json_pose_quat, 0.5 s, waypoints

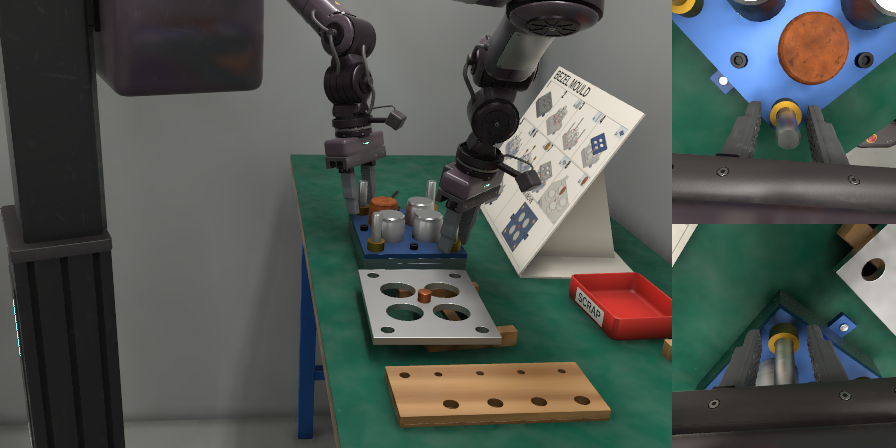R 463 -59 54, -8 18 -98, -91 -41 0, 40. L 405 138 54, 8 -18 -98, -91 -42 0, 40. Base. Camera -191 -940 488, 42 83 -36, 90 -44 4
{"right": {"position": [0.463, -0.059, 0.054], "rotation": [0.053, -0.837, 0.538, 0.085], "gripper": 0.040}, "left": {"position": [0.405, 0.138, 0.054], "rotation": [0.056, 0.839, -0.535, 0.083], "gripper": 0.040}, "base": [0.000, 0.000, 0.000]}

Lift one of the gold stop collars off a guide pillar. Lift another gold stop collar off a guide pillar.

{"right": {"rotation": [0.053, -0.837, 0.539, 0.084], "gripper": 0.023}, "left": {"position": [0.405, 0.137, 0.054], "rotation": [0.054, 0.839, -0.535, 0.087], "gripper": 0.023}}
